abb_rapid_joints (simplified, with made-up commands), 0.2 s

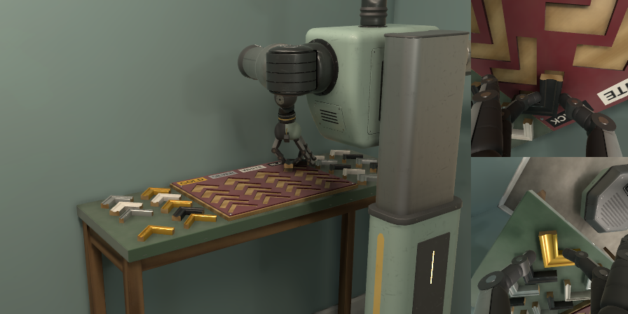R joints 106 99 -122 116 -69 -5 -28, 346 -487 46, 10 11 -99, -69 72 2, 38, tips 0 -29 145, 23 101 131, 0 27 147, -23 101 131. L joints 88 -17 -110 49 -65 10 25, 571 -171 49, 7 -14 -99, 71 70 -5, 24, tips 0 22 144, 23 -83 144, 0 -19 146, -23 -83 144. Torso joints 734. Base. Camera -981 1088 636, 80 -53 -28, -56 -83 -1
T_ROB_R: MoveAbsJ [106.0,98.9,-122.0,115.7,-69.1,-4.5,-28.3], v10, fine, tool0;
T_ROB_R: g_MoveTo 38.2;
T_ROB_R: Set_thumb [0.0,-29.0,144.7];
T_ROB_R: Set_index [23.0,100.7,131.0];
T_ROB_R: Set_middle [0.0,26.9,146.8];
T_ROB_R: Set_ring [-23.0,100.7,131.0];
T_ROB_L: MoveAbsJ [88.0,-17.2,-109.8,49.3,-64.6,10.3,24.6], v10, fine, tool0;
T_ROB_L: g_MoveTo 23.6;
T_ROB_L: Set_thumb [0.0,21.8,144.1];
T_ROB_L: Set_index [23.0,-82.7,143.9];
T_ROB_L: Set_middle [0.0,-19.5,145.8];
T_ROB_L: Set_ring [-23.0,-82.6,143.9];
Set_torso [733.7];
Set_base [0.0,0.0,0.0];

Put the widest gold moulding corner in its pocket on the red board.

T_ROB_R: MoveAbsJ [105.1,97.2,-123.2,115.1,-66.6,-4.5,-28.0], v60, fine, tool0;
T_ROB_R: g_MoveTo 38.0;
T_ROB_R: Set_thumb [0.0,-28.9,144.8];
T_ROB_R: Set_index [23.0,102.5,129.2];
T_ROB_R: Set_middle [0.0,27.0,147.5];
T_ROB_R: Set_ring [-23.0,102.5,129.2];
T_ROB_L: MoveAbsJ [87.1,-15.8,-109.7,50.4,-63.2,9.4,24.4], v50, fine, tool0;
T_ROB_L: g_MoveTo 8.9;
T_ROB_L: Set_thumb [0.0,2.5,136.1];
T_ROB_L: Set_index [23.0,-87.5,140.3];
T_ROB_L: Set_middle [0.0,10.5,131.8];
T_ROB_L: Set_ring [-23.0,-87.5,140.3];
Set_base [0.1,0.0,0.0];
